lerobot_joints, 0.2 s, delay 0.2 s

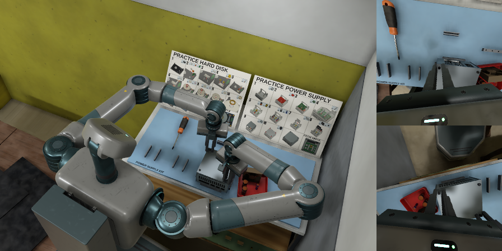R joints 108 56 -113 132 92 -78 -93, 455 -277 109, 0 0 -100, 24 97 0, 15. L joints 88 -1 -88 85 88 -92 108, 558 -134 109, -1 0 -100, 39 -92 0, 15. Torso joints 658. Base. Camera -365 -507 1496, 55 29 -78, 51 -86 4
{"right_j1.pos": 107.6, "right_j2.pos": 56.4, "right_j3.pos": -112.7, "right_j4.pos": 131.6, "right_j5.pos": 91.8, "right_j6.pos": -77.9, "right_j7.pos": -92.8, "right_grip.pos": 12, "left_j1.pos": 88.0, "left_j2.pos": -0.8, "left_j3.pos": -87.8, "left_j4.pos": 85.0, "left_j5.pos": 88.1, "left_j6.pos": -91.9, "left_j7.pos": 108.3, "left_grip.pos": 12, "t1.pos": 658.1, "forward.pos": 0.0, "left.pos": 0.0, "turn_left.pos": 0.0}

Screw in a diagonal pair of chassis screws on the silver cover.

{"right_j1.pos": 107.5, "right_j2.pos": 56.4, "right_j3.pos": -112.8, "right_j4.pos": 131.4, "right_j5.pos": 91.7, "right_j6.pos": -77.8, "right_j7.pos": -93.0, "right_grip.pos": 0, "left_j1.pos": 87.8, "left_j2.pos": -0.8, "left_j3.pos": -87.9, "left_j4.pos": 84.7, "left_j5.pos": 88.0, "left_j6.pos": -91.8, "left_j7.pos": 108.2, "left_grip.pos": 0, "t1.pos": 657.8, "forward.pos": -0.1, "left.pos": 0.0, "turn_left.pos": 0.0}
